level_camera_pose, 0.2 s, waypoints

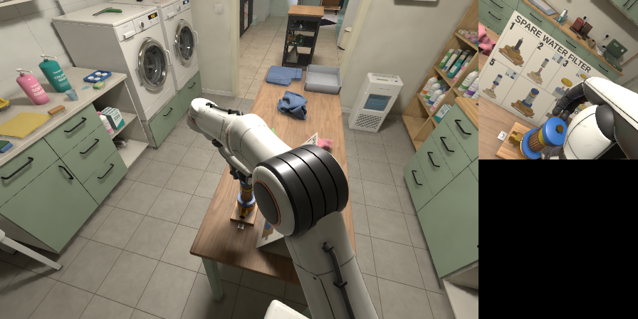R 31 614 511, 0 100 2, 95 0 -32, 65, tips 21 23 177, 34 109 178, 9 109 178, -14 57 94, -30 56 85. Camera 817, 0 71 70, 100 0 0
R508654378500600502595500468065t500500500i500500500m500500500r500500500l500500500

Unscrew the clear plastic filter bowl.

R508654378500600500572500431065t500499499i500500501
